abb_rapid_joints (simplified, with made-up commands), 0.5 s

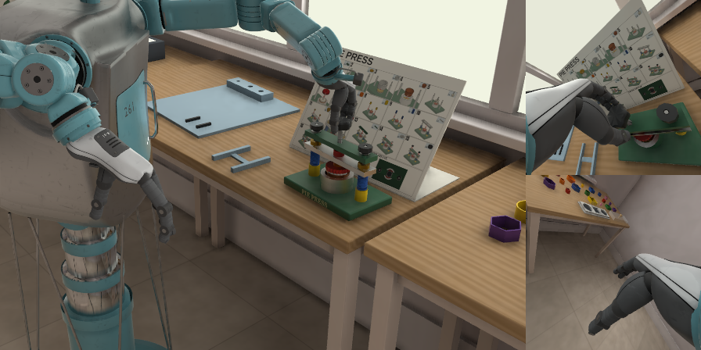R joints 72 135 -62 139 -89 51 -148, 271 -479 258, 0 0 -100, 96 -29 0, 96, tips 15 -12 123, 21 106 124, 4 106 125. L joints 103 9 -101 72 70 -108 128, 571 126 185, 1 2 -100, -36 -93 -2, 54, tips 15 -12 125, 24 -81 126, 6 -81 126. Torso joints 321. Base. Camera 528 -1223 710, -9 89 -44, 99 10 1
T_ROB_R: MoveAbsJ [71.9,135.4,-61.6,139.3,-89.4,50.8,-148.2], v10, fine, tool0;
T_ROB_R: g_MoveTo 96.0;
T_ROB_R: Set_thumb [15.0,-12.0,123.1];
T_ROB_R: Set_index [21.2,105.6,124.2];
T_ROB_R: Set_middle [4.0,106.3,125.3];
T_ROB_L: MoveAbsJ [103.1,9.1,-100.7,72.2,69.7,-107.6,128.2], v10, fine, tool0;
T_ROB_L: g_MoveTo 54.2;
T_ROB_L: Set_thumb [15.0,-12.0,124.5];
T_ROB_L: Set_index [23.7,-81.1,125.5];
T_ROB_L: Set_middle [6.0,-81.4,125.7];
Set_torso [321.1];
Set_base [0.0,0.0,0.0];

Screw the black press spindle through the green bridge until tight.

T_ROB_L: MoveAbsJ [103.0,9.2,-100.7,72.4,69.7,-107.6,128.1], v10, fine, tool0;
T_ROB_L: g_MoveTo 40.4;
T_ROB_L: Set_thumb [15.1,-19.0,124.5];
T_ROB_L: Set_index [23.6,-73.3,125.5];
T_ROB_L: Set_middle [6.0,-72.5,125.7];
